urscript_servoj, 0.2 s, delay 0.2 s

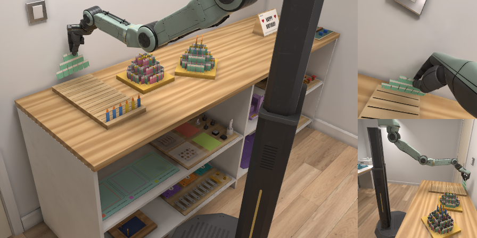R joints 18 48 47 -6 -51 21, 875 -239 178, 19 7 -98, 82 -56 12, 0, tips 19 50 148, 23 65 150, 8 53 80, -13 49 72. Torso joints 737. Base. Camera -168 1098 914, 29 -78 -56, -93 -37 4
servoj([0.3058, 0.8450, 0.8229, -0.0968, -0.8964, 0.3738])
rq_move(255)
set_thumb([0.019, 0.050, 0.148])
set_index([0.023, 0.065, 0.150])
set_middle([0.008, 0.053, 0.080])
set_ring([-0.013, 0.049, 0.072])
set_torso([0.737])
set_base([0.000, 0.000, 0.0000])

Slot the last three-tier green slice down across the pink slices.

servoj([0.3073, 0.8338, 0.8570, -0.1042, -0.9210, 0.3851])
rq_move(254)
set_thumb([0.021, 0.063, 0.144])
set_index([0.025, 0.052, 0.144])
set_middle([0.008, 0.054, 0.076])
set_ring([-0.013, 0.051, 0.068])
set_base([0.000, 0.000, 0.0001])
